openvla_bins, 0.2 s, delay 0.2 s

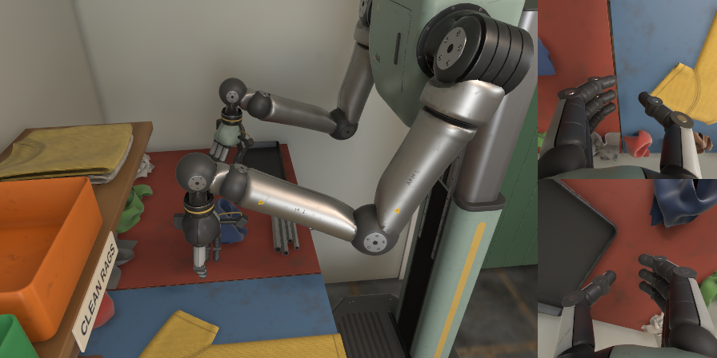R -121 -40 1198, -10 84 54, -69 33 -64, 32, tips 0 -26 145, 23 24 146, 0 24 147, -23 24 146. L -141 184 868, -2 84 54, -1 54 -84, 32, tips 0 25 144, 23 -24 146, 0 -24 146, -23 -24 146. Base. Camera 1511, -3 -84 -54

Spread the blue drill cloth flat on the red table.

129 139 121 129 124 123 65 128 128 128 128 128 128 128 128 128 128 128 128 128 128 128 128 128 128 65 128 128 128 128 128 128 128 128 128 128 128 128 128 128 128
